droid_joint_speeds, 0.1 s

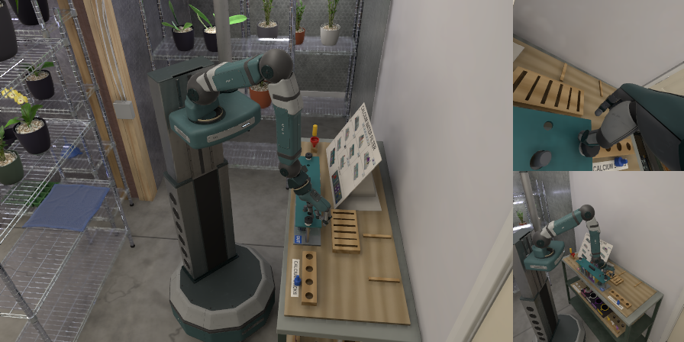R joints -18 56 121 -35 0, 507 160 144, 2 1 -100, 95 30 2, 27, tips 23 16 125, 15 72 126, 6 43 74. Torso joints 880. Base. Camera 1232 -624 1236, -63 45 -63, 60 80 -3

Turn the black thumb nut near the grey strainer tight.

[0.12, -0.01, 0.02, -0.01, 0.01, 0.82, -0.011, 0.015, -0.003, 0.000, 0.000, 0.000, 0.000, 0.000, 0.000, 0.000, 0.000, 0.000, 0.00]
